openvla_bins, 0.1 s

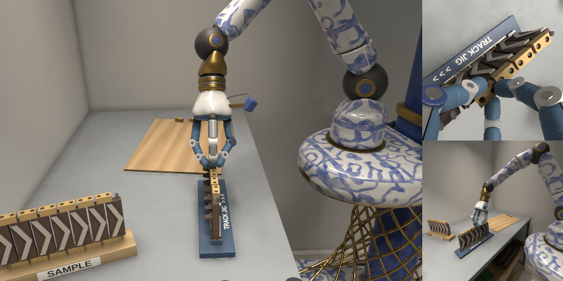R 4 44 810, 1 100 -4, -86 -1 -51, 11, tips 0 -15 147, 9 5 144, -13 7 147. Base. Camera 1375, -1 -90 -43

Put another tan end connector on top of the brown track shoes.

128 129 128 128 128 128 0 128 128 128 128 128 128 128 128 128 128 128 128
